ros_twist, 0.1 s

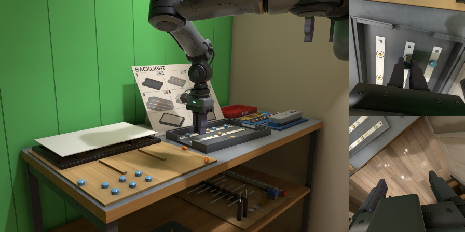R 318 -55 370, 0 0 -100, 0 -100 0, 94. L 465 316 45, 0 0 -100, 94 35 0, 17. Base. Camera -516 736 342, 93 -31 -22, -31 -95 0

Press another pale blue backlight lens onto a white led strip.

right_twist: {linear: {x: 0.000, y: 0.000, z: 0.000}, angular: {x: 0.00, y: 0.00, z: 0.00}}
right_gripper: {position: 0.094}
left_twist: {linear: {x: 0.000, y: 0.000, z: 0.000}, angular: {x: 0.00, y: 0.00, z: 0.00}}
left_gripper: {position: 0.000}
cmd_vel: {linear: {x: 0.000, y: 0.000}, angular: {z: 0.00}}
